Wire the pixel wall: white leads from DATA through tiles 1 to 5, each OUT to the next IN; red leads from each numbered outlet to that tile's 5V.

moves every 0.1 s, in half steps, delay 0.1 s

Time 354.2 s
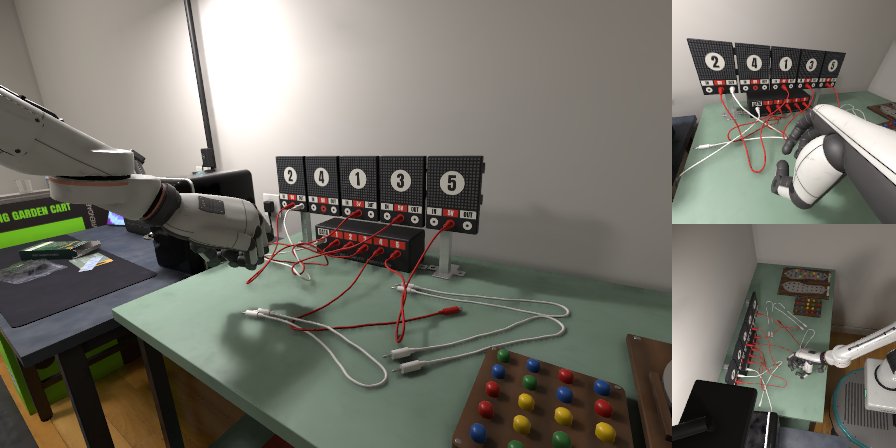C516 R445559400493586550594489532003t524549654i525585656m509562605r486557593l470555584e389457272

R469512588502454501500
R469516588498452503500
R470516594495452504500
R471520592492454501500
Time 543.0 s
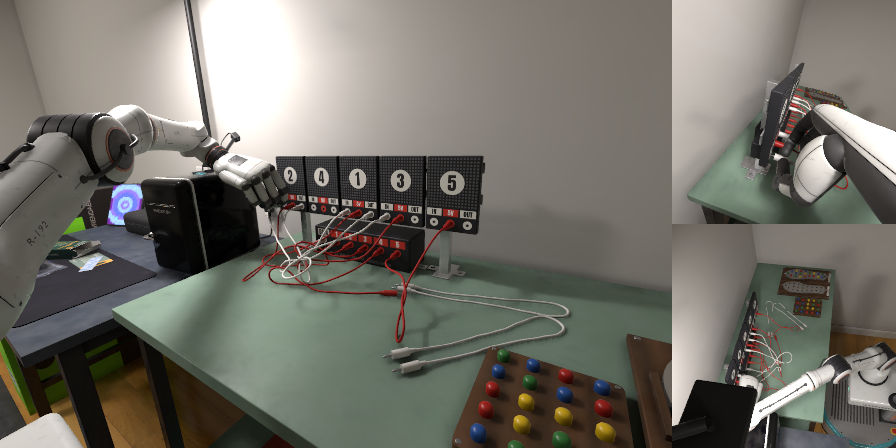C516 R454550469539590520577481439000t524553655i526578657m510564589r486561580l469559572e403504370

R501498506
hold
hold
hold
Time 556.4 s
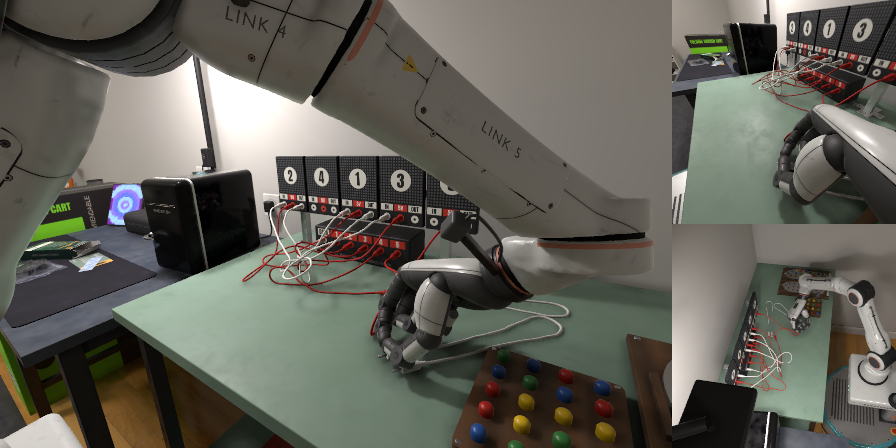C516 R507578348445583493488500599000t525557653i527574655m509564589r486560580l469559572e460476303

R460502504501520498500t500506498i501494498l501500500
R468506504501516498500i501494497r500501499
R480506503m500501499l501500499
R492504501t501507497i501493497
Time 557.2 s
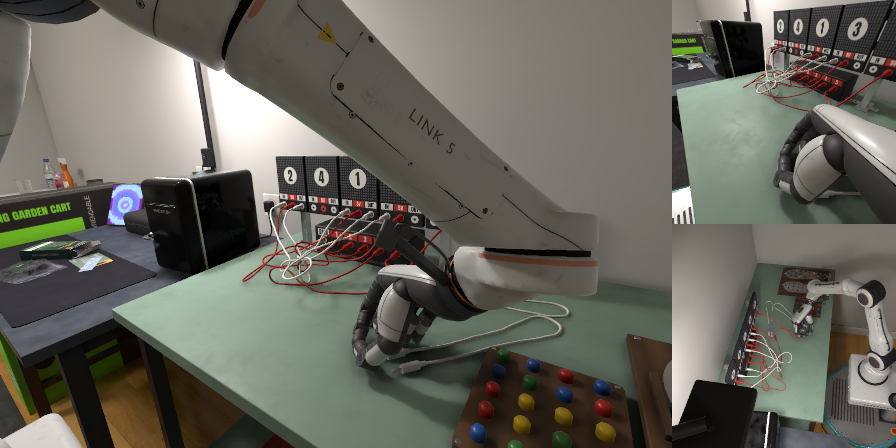C516 R499579350446584502503500600000t525557654i527573656m509564589r486561580l469559572e451469301

R508476499500494497500t500492501i499511501m499500510r500498508l500498508
R518474498500492497500t500492501i499510501m500500508l500498505
R533480499498490499500m500500504l500500502
R544488497500488500500m500500503r500500503l501500502
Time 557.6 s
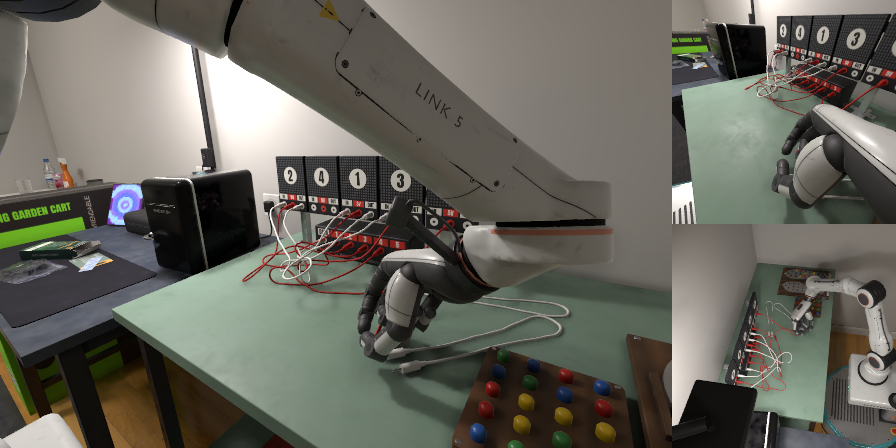C516 R501574349447585500499500600001t525551654i526583656m509562599r486559588l469557580e450469301

R550492496500486500500m500500503l501500502
R546492494500486500500m500500503r500500503l501500502
R537494497500490500500m500500503r500500503l500500502
R527498497500494500500m500500503r500499502
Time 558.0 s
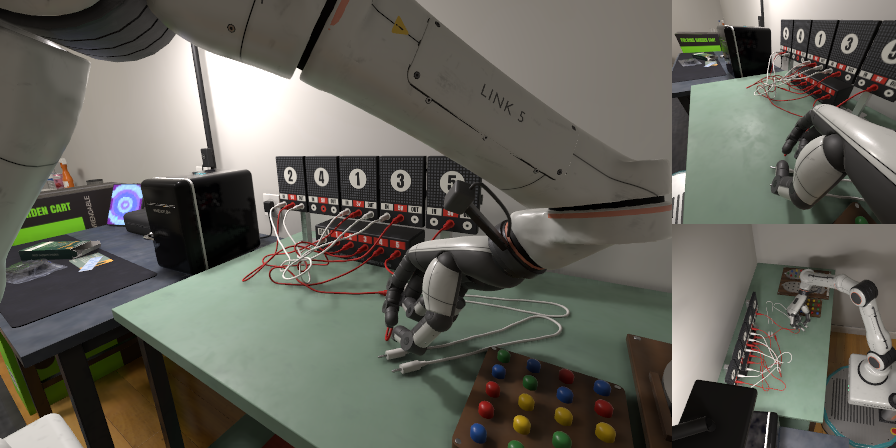C516 R513571348448585494488500599004t524548654i526586656m509561603r486559591l470556583e459474303

R511500498r500499502l500499502
Rl501499501
hold
hold
R493506500500496500500
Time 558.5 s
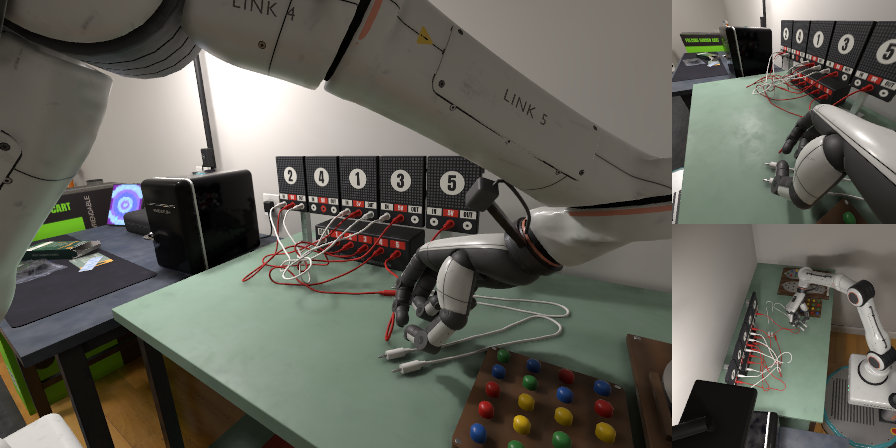C516 R516571347448585493487500599004t524548654i526586656m509561606r486558593l470555585e462477303

R487512501500492500500
R482522502499490502500
R480526500499490502500
R484528501500492500500
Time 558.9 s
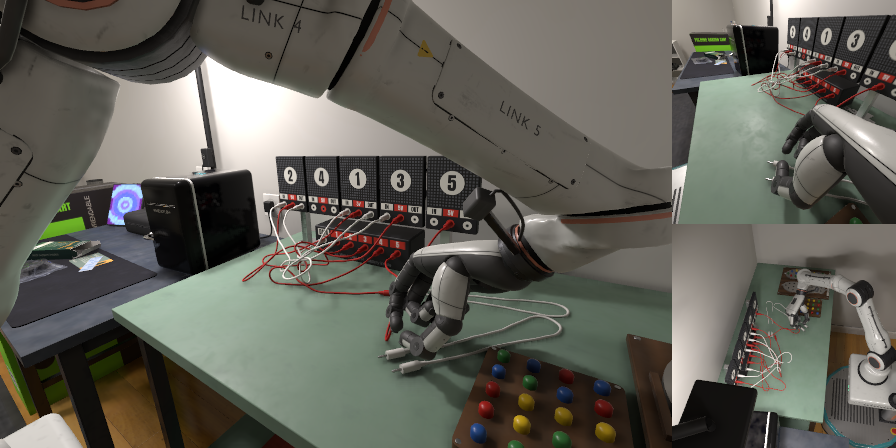C516 R514573347448585490482500598004t524548654i526586656m509561606r486558593l470555585e463478304

R492524501
R492520504
R493518507i499499500
R492514511i499499501
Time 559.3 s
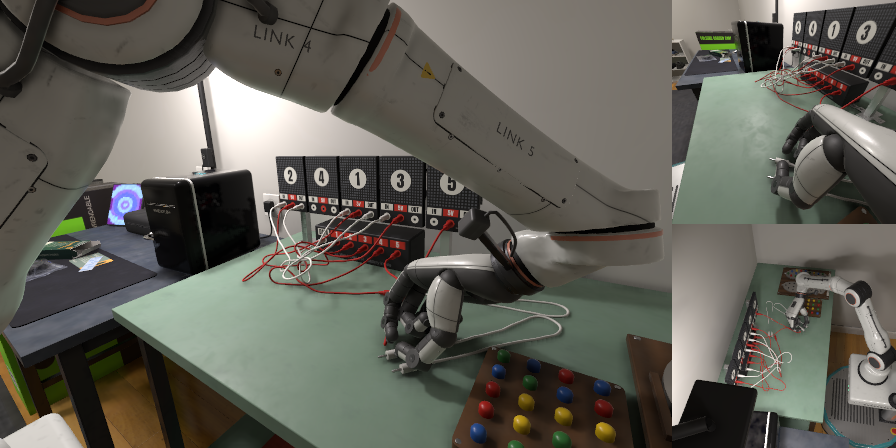C516 R512578348448585489479500598004t524548654i526585656m509561606r486558593l470555585e464479305

R491510513
R490510515i499501502
R491512513t499499501i499502502
R493514507i499503502
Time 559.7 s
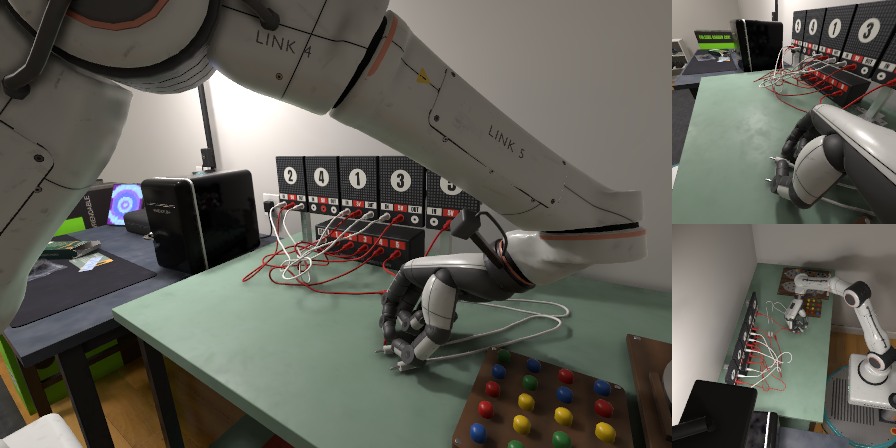C516 R511579351448585489479500598001t525549654i526582655m509561606r486558593l470555585e464479306

Ri498504503
R493514500500500500500t498498501i499505503
Rt497498501
Ri498505503
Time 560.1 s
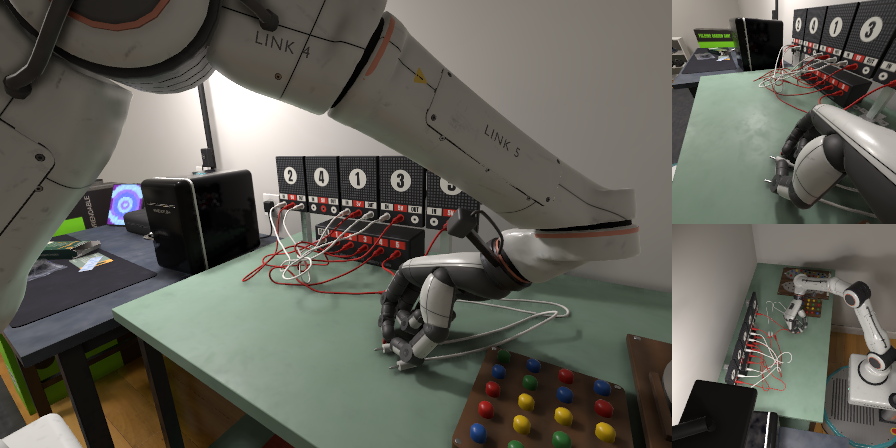C516 R511579351449585488478501598002t526549654i526583656m509561606r486558593l470555585e464479307

hold
hold
R494512498t496498502i499501500
R494510498
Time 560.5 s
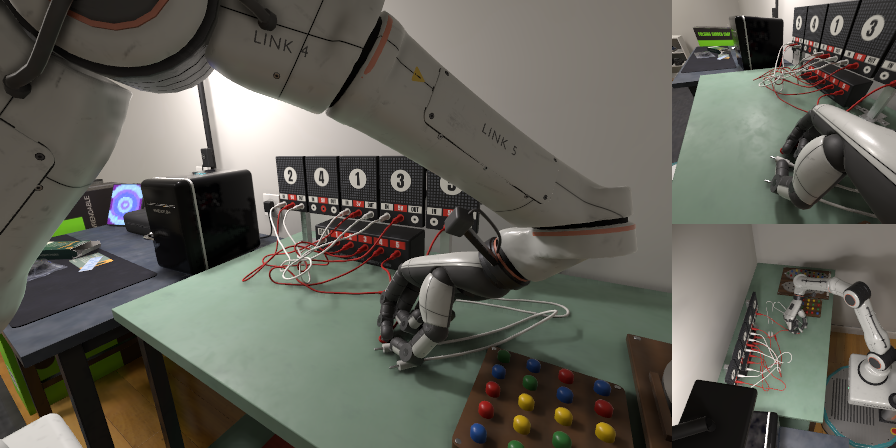C516 R511579352449585487478502598004t526549654i525587658m509561606r486558593l470555585e464479307

R494502498t496497502i500500499
R495494497
R499482494i500499499
R507476490502502501500
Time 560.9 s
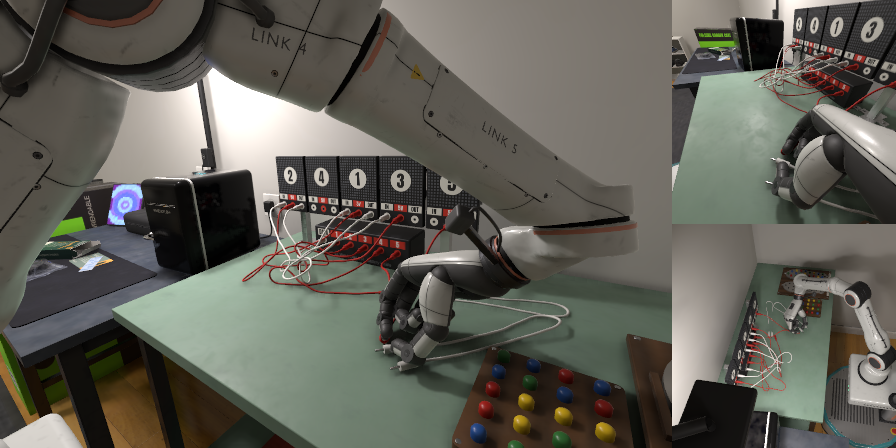C516 R511578351449585488478501598006t522547656i525587657m509561606r486558593l470555585e464479307

R519480484t502501499i500499499
R528490478t502502499
R532494476
R532496476i500499500
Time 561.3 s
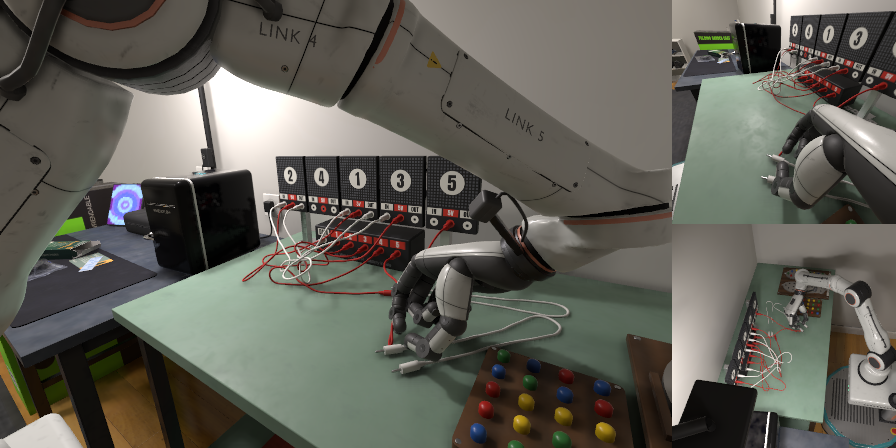C516 R516574347448585489479500598005t524548655i525586657m509561606r486558593l470555585e465480305

R526498481
R515500486
R505500493
hold
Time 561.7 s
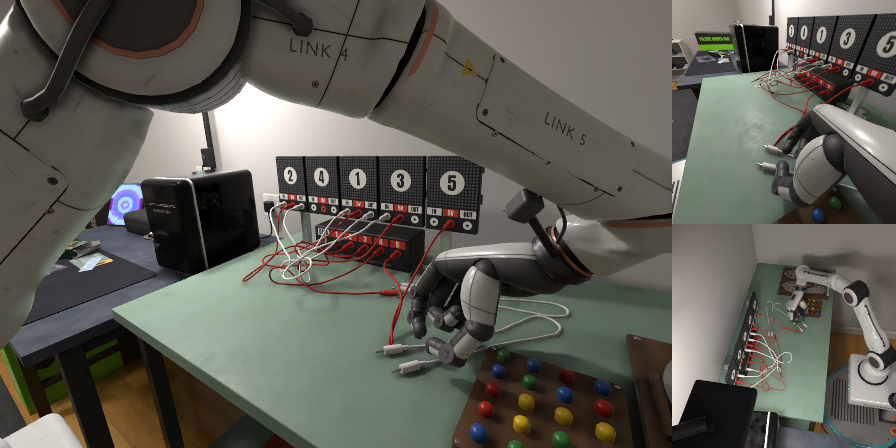C516 R522573344448585489479500598004t524548655i525585657m509561606r486558593l470555585e469483304

hold
hold
R489506495500498500500
R484510488500496500500
R476512483500494500500
